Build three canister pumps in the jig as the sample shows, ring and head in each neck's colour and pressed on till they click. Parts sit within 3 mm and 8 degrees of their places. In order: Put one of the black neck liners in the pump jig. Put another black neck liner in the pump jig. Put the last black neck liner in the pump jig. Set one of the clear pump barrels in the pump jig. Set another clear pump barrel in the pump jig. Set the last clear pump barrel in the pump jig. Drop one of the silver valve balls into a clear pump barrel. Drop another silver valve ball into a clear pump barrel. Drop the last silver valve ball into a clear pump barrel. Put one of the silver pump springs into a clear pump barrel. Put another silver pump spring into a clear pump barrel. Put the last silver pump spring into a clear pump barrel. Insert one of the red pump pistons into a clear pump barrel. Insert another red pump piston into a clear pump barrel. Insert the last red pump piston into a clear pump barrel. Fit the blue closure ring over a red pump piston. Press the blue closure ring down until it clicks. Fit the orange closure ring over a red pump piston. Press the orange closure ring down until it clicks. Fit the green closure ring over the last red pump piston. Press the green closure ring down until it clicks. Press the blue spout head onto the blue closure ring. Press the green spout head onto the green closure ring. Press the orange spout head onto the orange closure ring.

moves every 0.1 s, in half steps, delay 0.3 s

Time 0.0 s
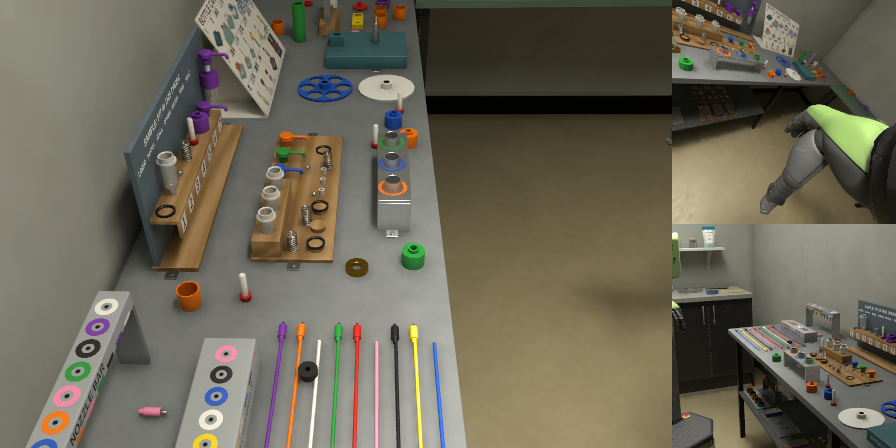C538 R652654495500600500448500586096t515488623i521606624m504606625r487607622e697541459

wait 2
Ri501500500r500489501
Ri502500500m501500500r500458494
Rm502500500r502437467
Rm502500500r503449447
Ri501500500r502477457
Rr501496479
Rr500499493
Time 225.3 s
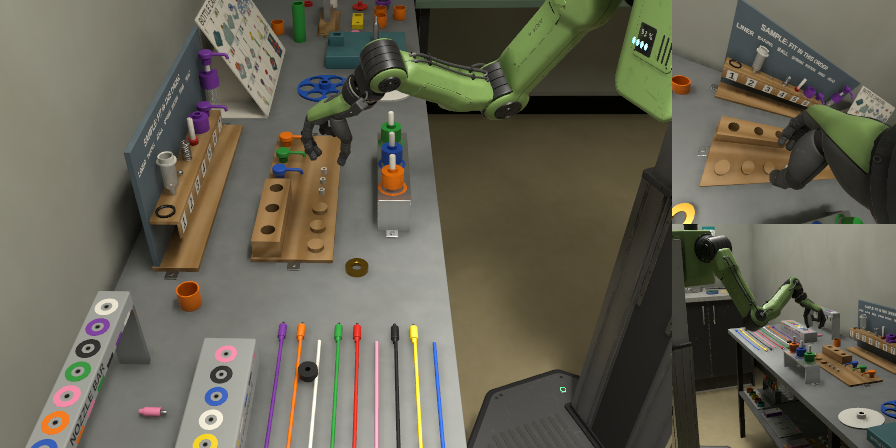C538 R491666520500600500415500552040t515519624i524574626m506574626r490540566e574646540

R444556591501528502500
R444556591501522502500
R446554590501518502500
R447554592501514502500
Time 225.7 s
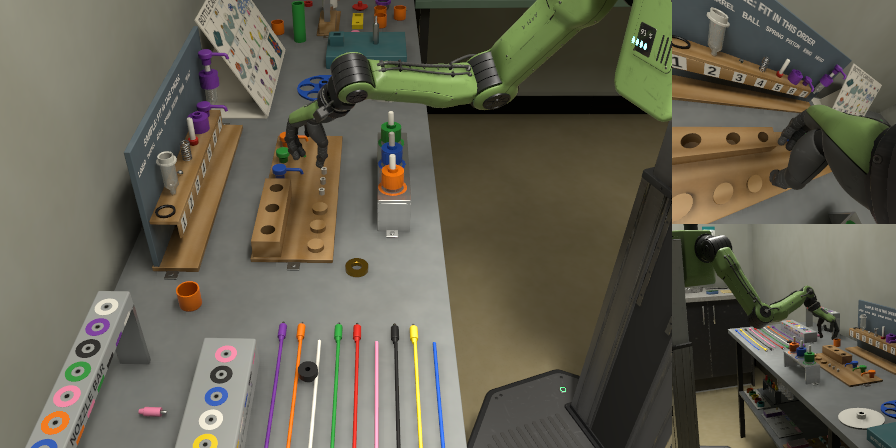C538 R481677536501600500427500569040t515519624i524574626m506574626r490540566e569642543

R448552589
R455546575
R467534559
R483516531
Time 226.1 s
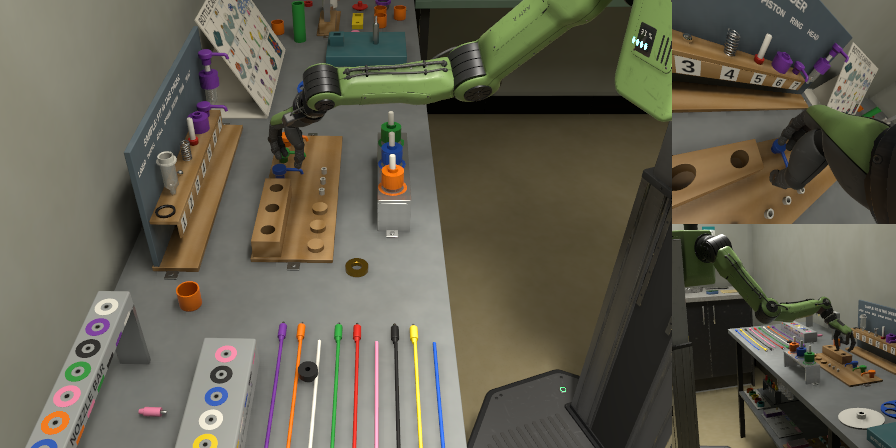C538 R469689554501600500436500577040t515519624i524574626m506574626r490540566e561637543

R495504513
hold
hold
hold
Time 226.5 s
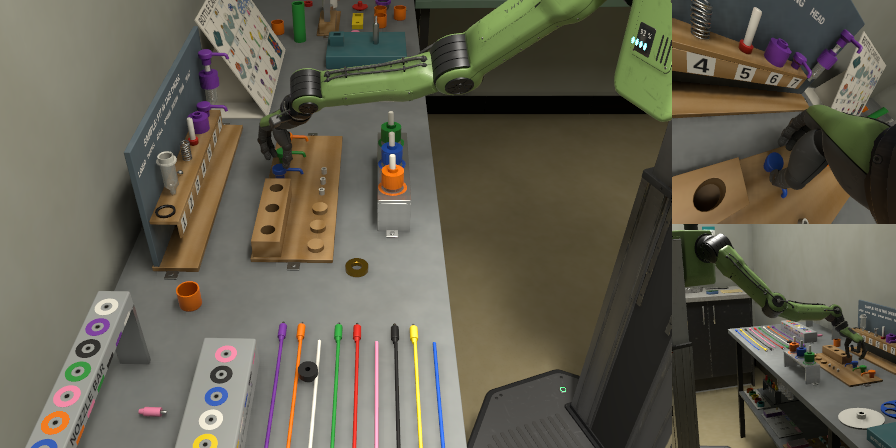C538 R463695564500600500436500577040t515519624i524574626m506574626r490540566e553632541

hold
R502514499500496500500
R501530497500492500500
R501534497500490500500
R499524498500492500500
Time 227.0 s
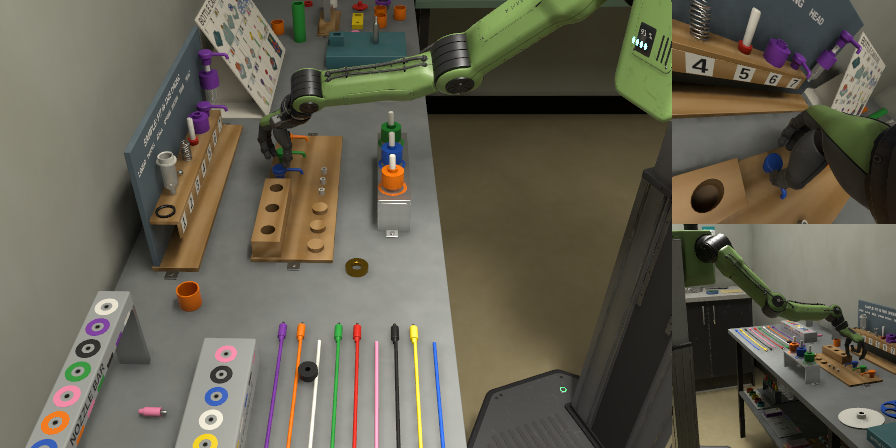C538 R463695564500600500436500577040t515519624i524574626m506574626r490540566e553632541

R502512499
hold
hold
Rt500504500i500495500m500495500
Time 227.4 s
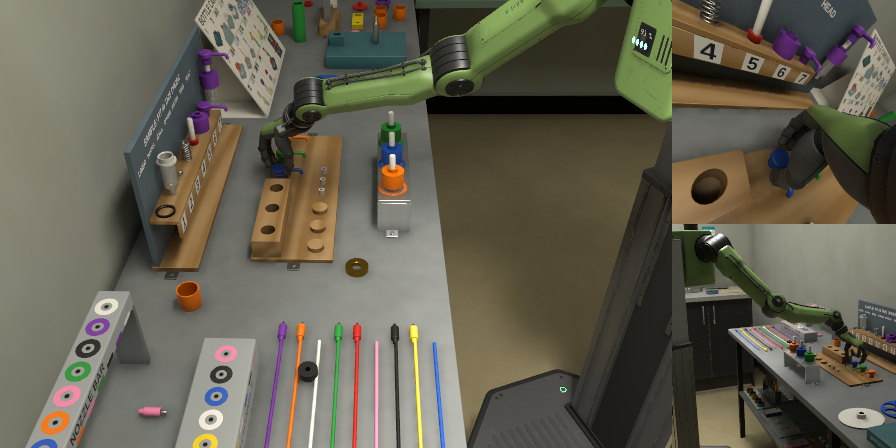C538 R463701564500600500432500573040t515519624i524574626m506574626r490540566e552633539

Rt500505500i500494500
Ri500494500m500494500
Rt500504500i500494500m500494500
R500500500t500504500i500494500m500494500
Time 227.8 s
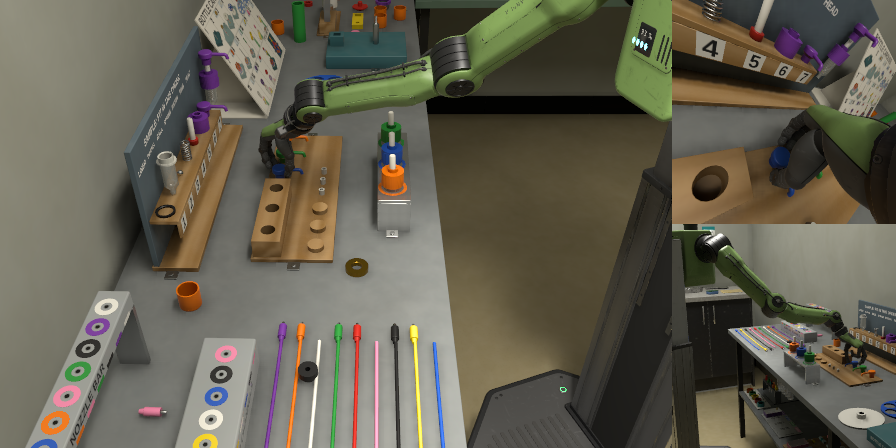C538 R464701564500600500431500573039t515520624i524573626m506573626r490540566e552633539

Ri500493499m500497499
Rt499500500i500497499m500498499
Rt500505499i499496499m500496499r500500499
Rt501511497i499494498m500494498r500500497
